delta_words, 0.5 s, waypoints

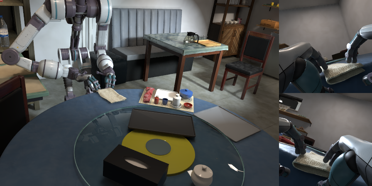R -257 791 1657, 65 66 -37, 41 -72 -56, 55, tips 21 20 153, 30 96 155, 5 96 155. L -166 796 1713, 2 58 -81, -39 75 53, 56, tips 21 -20 153, 30 -96 155, 6 -96 155. Base. Camera 794, 4 43 90, 100 -9 0

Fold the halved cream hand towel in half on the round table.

R right 15 near 15 open 1t500501500i500500500m500500500 L right 2 near 22 open 1t500500500i500499500m500500500 B500500500
